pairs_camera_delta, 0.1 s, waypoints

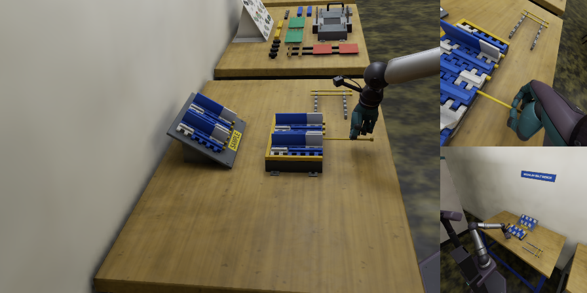R 404 -15 1574, -21 96 17, 21 -12 97, 0, tips 17 37 106, 19 52 108, 7 44 67, -10 41 59, -22 41 54. Base. Camera 766, -8 -89 -45

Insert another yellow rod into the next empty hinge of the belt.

position x=-4 y=+0 z=+1 rotation rx=+0.0 ry=-0.1 rz=+0.1 thumb thumb_x=+0 thumb_y=+2 thumb_z=-1 index index_x=+0 index_y=-3 index_z=-1 middle middle_x=+0 middle_y=+0 middle_z=+0 ring ring_x=+0 ring_y=+0 ring_z=+0 little little_x=+0 little_y=+0 little_z=+0 | base forward=+0 left=+0 turn_left=+0.0
